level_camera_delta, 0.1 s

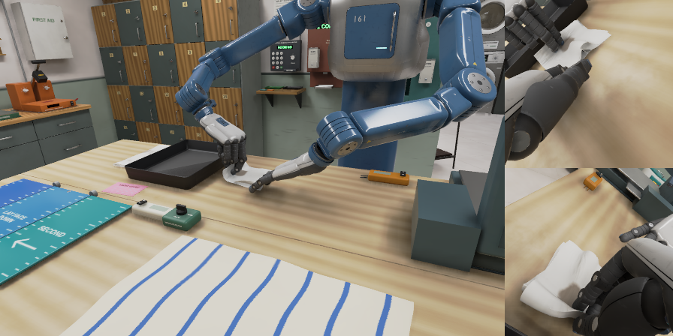R -84 386 995, 0 100 1, 90 0 -44, 2, tips 22 52 178, 34 74 179, 9 76 180, -14 58 90, -30 56 82. L 115 433 780, -1 100 1, 70 2 -71, 42, tips 79 -147 105, 38 -204 137, 6 -218 145, -25 -206 138, -56 -174 120. Camera 417, -1 37 93, 100 4 0

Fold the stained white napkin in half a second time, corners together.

R498500503500500500498t500508498i499497499m500496498r500500500l500500499 L500501500499500499498t500500500m500504504r500501499
